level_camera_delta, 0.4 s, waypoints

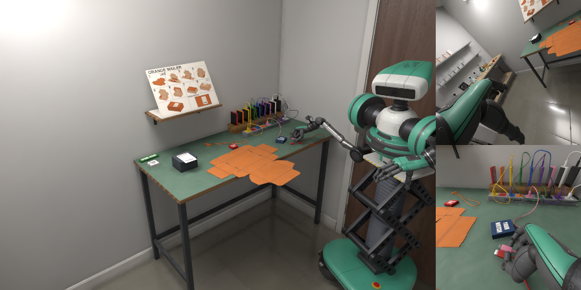R 485 888 1956, -52 81 -28, -48 0 88, 1, tips 18 36 106, 18 59 108, 6 44 63, -10 42 56, -22 42 51. L 622 635 992, -26 96 6, 94 27 -20, 96, tips 15 12 123, 21 -106 124, 4 -106 125, -13 -107 122, -28 -104 102. Base. Camera 1763, -2 42 91, 100 4 0

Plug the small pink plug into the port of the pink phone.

R502466505500500500499t500505498i501495497m500501500r500501500l500500500 L500500500 B500500500
